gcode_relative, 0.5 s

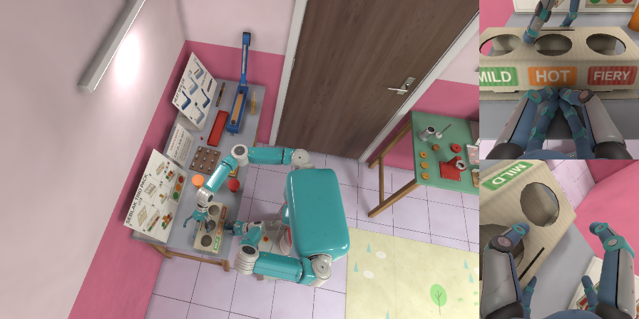R 605 12 65, 27 59 -76, 96 -21 18, 111, tips 0 -61 123, 62 0 123, 0 63 123, -63 0 123. L 447 2 15, 80 -20 -57, 22 -78 58, 5, tips 0 10 123, 10 0 123, 0 -8 122, -8 0 123. Base. Camera 398 407 1625, -2 -46 -89, -100 3 1

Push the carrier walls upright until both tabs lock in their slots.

T1 G91 G1 X-13.9 Y3.7 Z6.3 A0.2 B-1.3 C-0.1 S114.4
T1 M100 (thumb) 0.0 -1.3 0.6
T2 G91 G1 X0.0 Y0.0 Z0.0 A0.0 B0.0 C0.0 S12.6
T2 M100 (middle) 0.0 -2.3 0.7
T2 M100 (ring) -2.3 0.0 0.5
